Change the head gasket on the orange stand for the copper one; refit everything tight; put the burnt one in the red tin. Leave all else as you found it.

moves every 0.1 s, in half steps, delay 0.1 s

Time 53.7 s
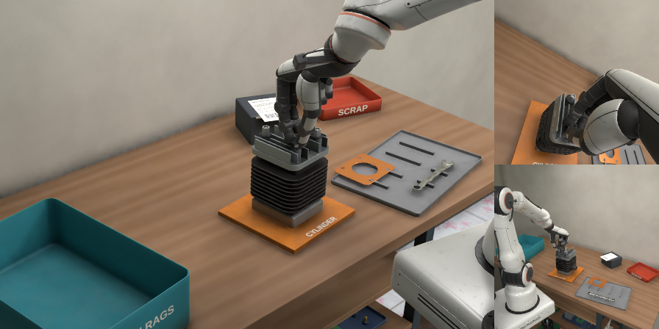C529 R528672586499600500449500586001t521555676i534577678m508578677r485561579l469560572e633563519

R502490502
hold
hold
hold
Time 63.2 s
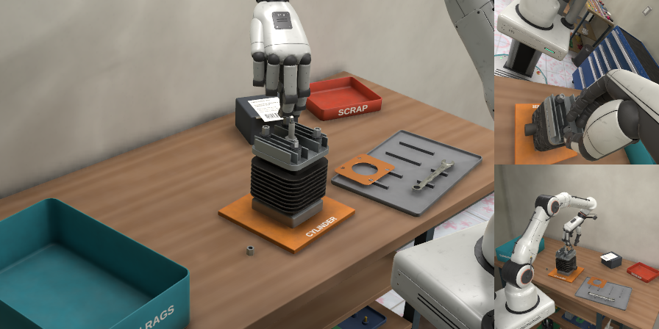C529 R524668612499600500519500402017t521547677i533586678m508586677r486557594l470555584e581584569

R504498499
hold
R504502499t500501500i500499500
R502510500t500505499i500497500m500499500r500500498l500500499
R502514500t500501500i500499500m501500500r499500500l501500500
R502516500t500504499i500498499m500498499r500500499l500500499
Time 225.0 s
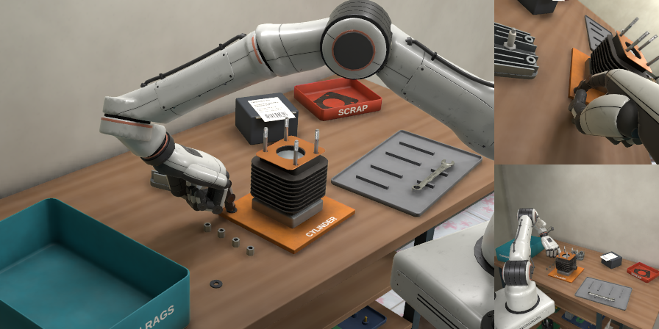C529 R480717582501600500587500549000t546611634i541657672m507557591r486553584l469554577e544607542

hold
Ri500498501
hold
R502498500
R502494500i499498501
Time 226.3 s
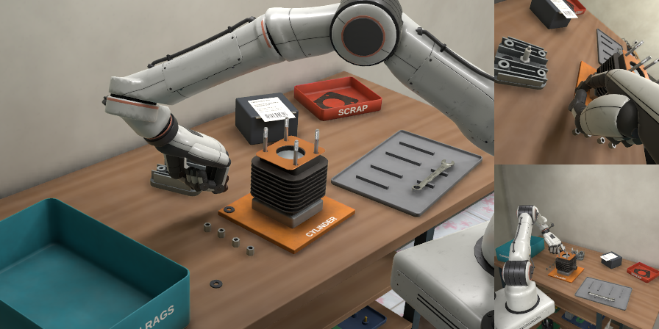C529 R479710589498600497577503564000t546611634i541655672m507557591r486553584l469554577e549601543

R501488540499472504500
R501490542498470502500
R503490542498472502500
R505490540499474504500
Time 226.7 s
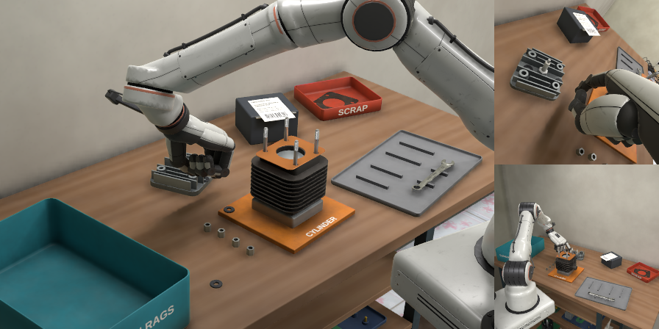C529 R479709597498600495563505578000t546611634i541656672m507557591r486553584l469554577e552597545

R504490536501478504500
R502494524500486502500
R502496514500492502500
hold
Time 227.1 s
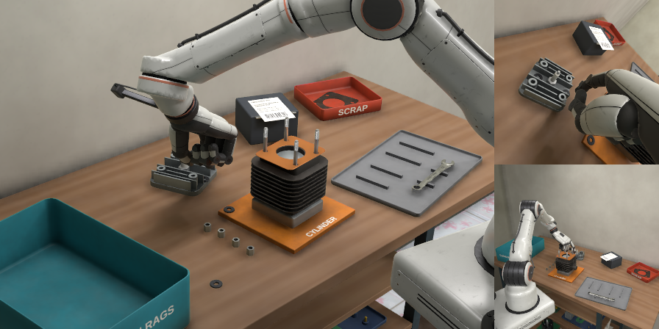C529 R479708604497600493551507586000t546611634i541656672m507557591r486553584l469554577e555594547

hold
R502496500500500500500
hold
R502498500
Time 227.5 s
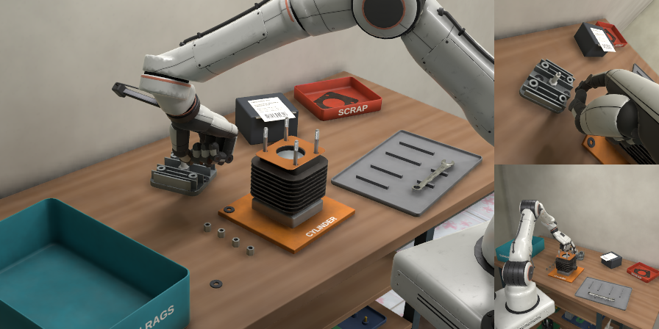C529 R479707604496600493550508586000t546611634i541656672m507557591r486553584l469554577e556593547

hold
R496500503
R489504508
R484516511502500500500
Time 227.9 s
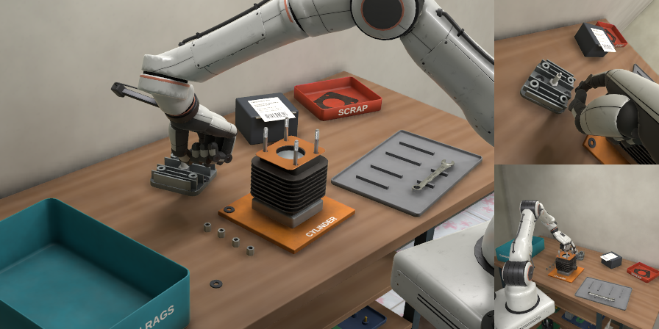C529 R478708605496600493550508586000t546611634i541656672m507557591r486553584l469554577e556594548

R483524509
R490528504
R498526502
R504518499
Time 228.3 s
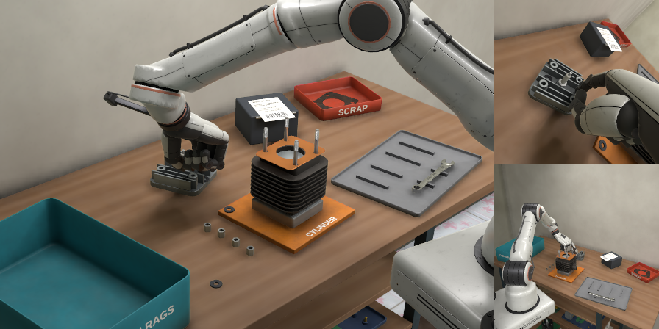C529 R475714606497600494550507586000t546611634i541656672m507557591r486553584l469554577e552599549

R504508499
R508502497
R512500496
R515498493
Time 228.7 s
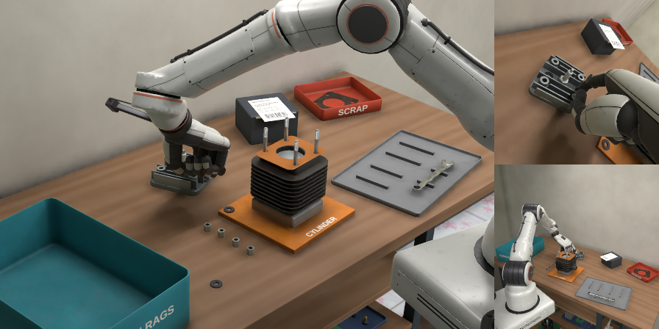C529 R476716606497600494550507586000t546611634i541656672m507557591r486553584l469554577e552600549

R517496493
R519496491
R517498493
R513498496
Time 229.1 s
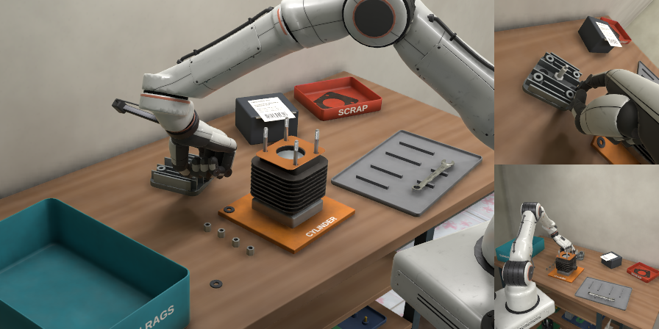C529 R479716605497600494550507586000t546611634i541656672m507557591r486553584l469554577e553597548

R510498496
hold
hold
hold
R500494500
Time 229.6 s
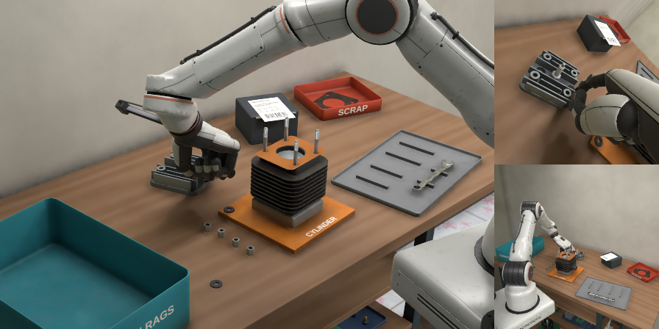C529 R480716604497600494550507586000t546611634i541656672m507557591r486553584l469554577e554596548

R494490503
R487490506
R481492509
R481498509
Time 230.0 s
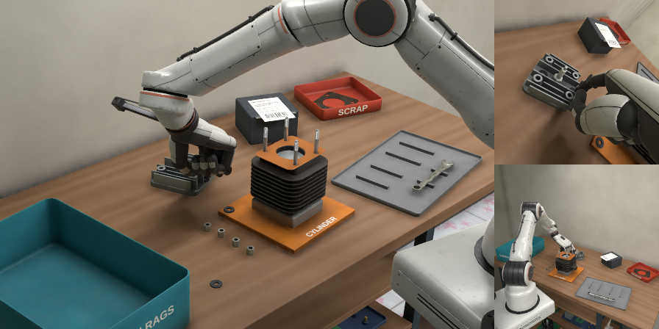C529 R477714606497600494550507586000t546611634i541656672m507557591r486553584l469554577e553598549

R487504506
R494508503
R500506500
R508504497
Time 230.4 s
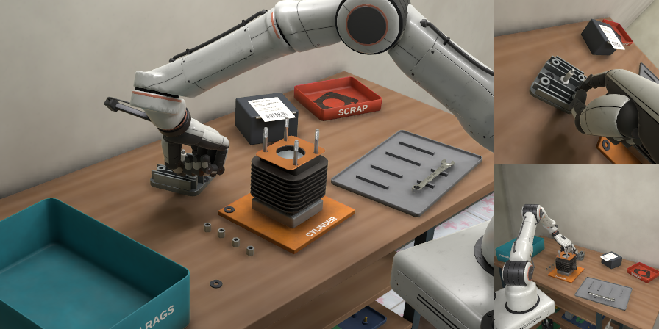C529 R475716607497600494550507586000t546611634i541656672m507557591r486553584l469554577e551601549

R513502496
R515498493
R517498493
R519498491
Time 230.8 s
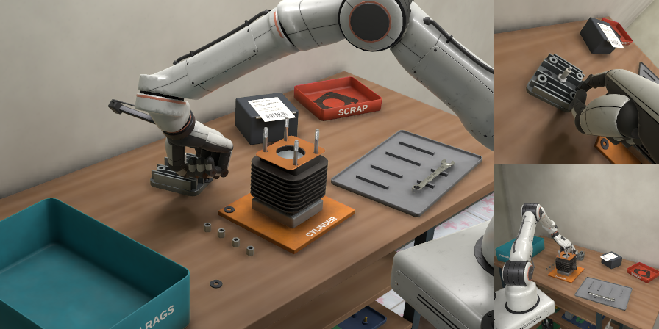C529 R477716606497600494550507586000t546611634i541656672m507557591r486553584l469554577e552599549

R519498493i500500501
R515498493
R512498496
hold
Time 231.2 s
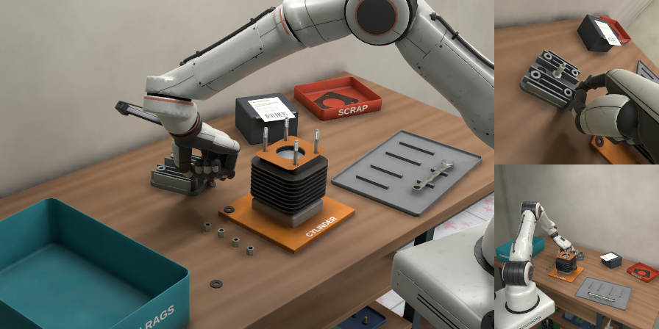C529 R480716604497600494550507586000t546611634i541656673m507557591r486553584l469554577e554596548

hold
hold
R502488500500498500500
R502474500
R498456500500496500500
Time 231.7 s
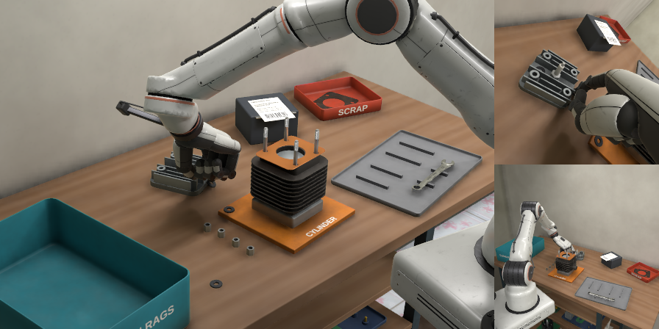C529 R480715604497600494549507587000t546611634i541656673m507557591r486553584l469554577e555595548

R492444501500494500500
R481440505500492500500
R467444512500492500500
R455456520500492500500
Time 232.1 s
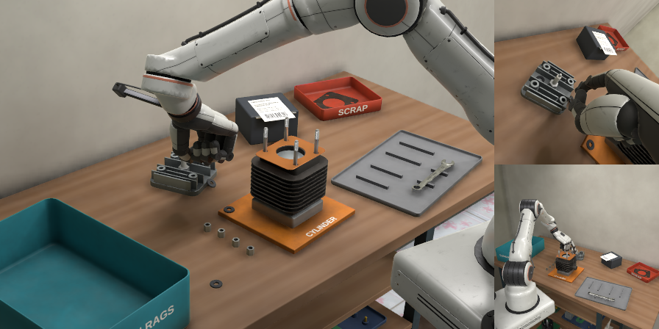C529 R477704605497600494545507589000t546611634i541656673m507557591r486553584l469554577e556593547

R449472525500492500500
R447490525500494500500
R449504525500494502500
R463522518
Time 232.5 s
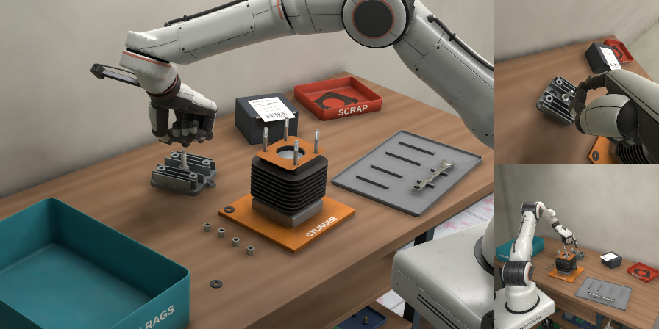C529 R467699610498600493541507591000t546611634i541656673m507557591r486553584l469554577e552599549

R482540511500498502500
R497552505
R503556504
R504548501
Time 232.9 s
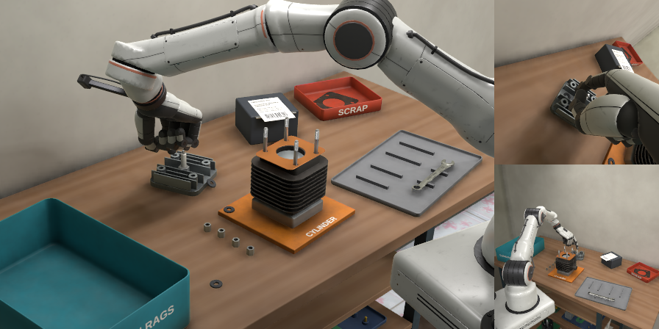C529 R461708613498600493539507592000t546611634i541656673m507557591r486553584l469554577e546609552

R504538499
R504522499
R502512500
R496502503i500501499
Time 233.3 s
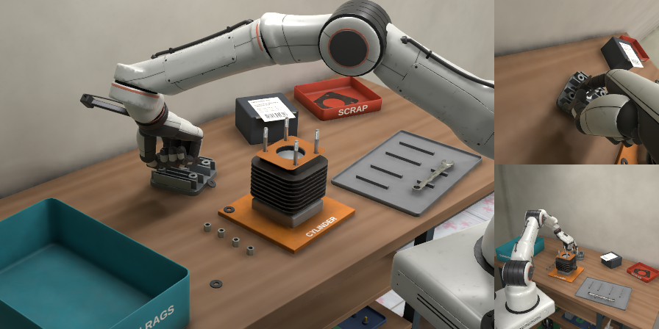C529 R461716613498600493539507592000t546611634i541656673m507557591r486553584l469554577e545611552

R488500504
R483498507
R481498509i500499500
R483498509
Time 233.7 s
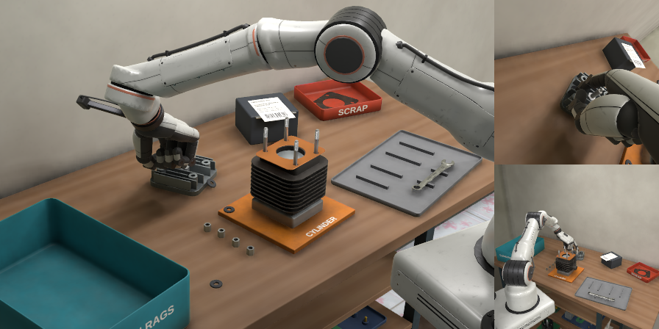C529 R459716614498600494540507592000t546611634i541657672m507557591r486553584l469554577e544615553

R485500507
R487498506i501499500
R487496506
R489492506
